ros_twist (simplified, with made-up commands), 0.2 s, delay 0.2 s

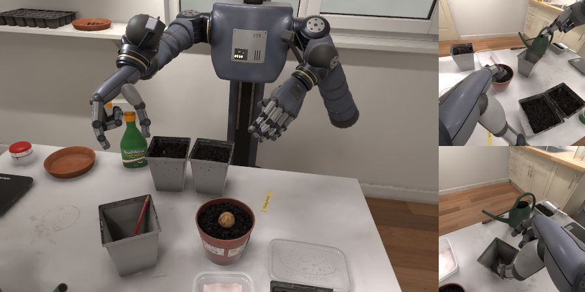R 794 -195 286, 40 36 -84, 68 -73 1, 41, tips 15 8 124, 15 85 126, 6 44 74, -10 40 66, -22 39 60. L 580 45 242, -6 -66 -74, -100 9 0, 96, tips 15 31 112, 21 -124 112, 4 -124 114, -13 -125 110, -29 -120 89. Camera 1265 40 584, -84 -10 -53, -14 99 3

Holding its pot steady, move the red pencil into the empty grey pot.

right_twist: {linear: {x: 0.000, y: 0.000, z: 0.000}, angular: {x: 0.00, y: 0.00, z: 0.00}}
right_gripper: {position: 0.041}
right_thumb: {thumb_x: 0.000, thumb_y: 0.000, thumb_z: 0.000}
right_index: {index_x: 0.000, index_y: 0.000, index_z: 0.000}
right_middle: {middle_x: 0.000, middle_y: 0.000, middle_z: 0.000}
right_ring: {ring_x: 0.000, ring_y: 0.000, ring_z: 0.000}
right_little: {little_x: 0.000, little_y: 0.000, little_z: 0.000}
left_twist: {linear: {x: 0.000, y: 0.000, z: 0.000}, angular: {x: 0.00, y: 0.00, z: 0.00}}
left_gripper: {position: 0.096}
left_thumb: {thumb_x: 0.000, thumb_y: 0.000, thumb_z: 0.000}
left_index: {index_x: 0.000, index_y: 0.000, index_z: 0.000}
left_middle: {middle_x: 0.000, middle_y: 0.000, middle_z: 0.000}
left_ring: {ring_x: 0.000, ring_y: 0.000, ring_z: 0.000}
left_little: {little_x: 0.000, little_y: 0.000, little_z: 0.000}
